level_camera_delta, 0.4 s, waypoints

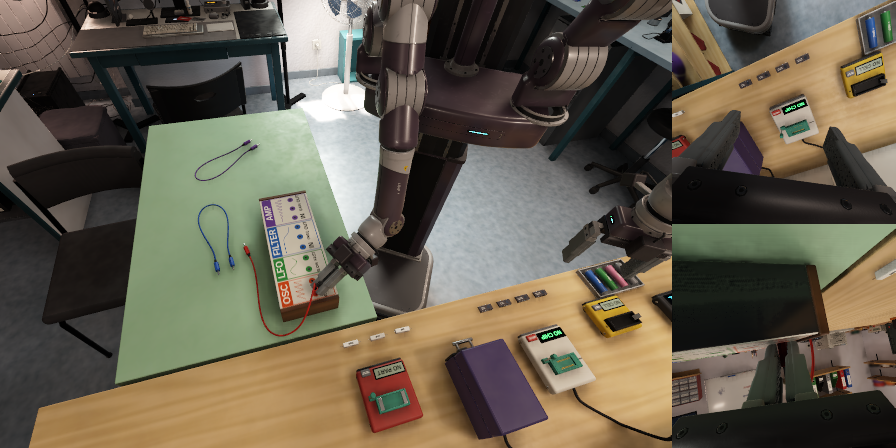R -12 684 334, -69 47 -55, 62 -1 -78, 11. L 516 501 307, 0 100 0, 95 0 -32, 94. Base. Camera 765, 3 79 61, 100 -4 0

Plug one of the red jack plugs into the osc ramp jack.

R500503500502499497515 L499501498500500500500 B500500500
